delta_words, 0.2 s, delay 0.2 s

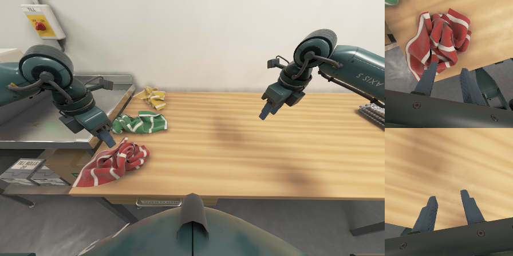R 262 275 370, -1 98 21, 88 -9 47, 40. L -255 291 264, -1 100 9, 82 5 -56, 40. Base. Head 0 43. Camera 1278, 0 68 73, 100 0 0

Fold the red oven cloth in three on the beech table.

R right 0 L right 0 B500528500
